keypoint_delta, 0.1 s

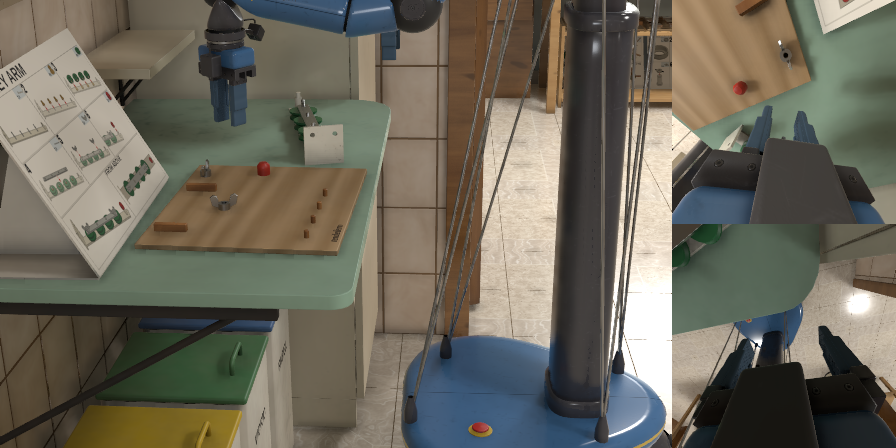R 101 466 2174, 0 100 0, 13 0 99, 94. L -197 499 1806, 0 100 0, -73 0 68, 34. Base. Camera 597, -1 36 93, 100 2 0

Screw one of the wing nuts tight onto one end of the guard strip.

R500500500 L473509464489501481512501518 B500500500
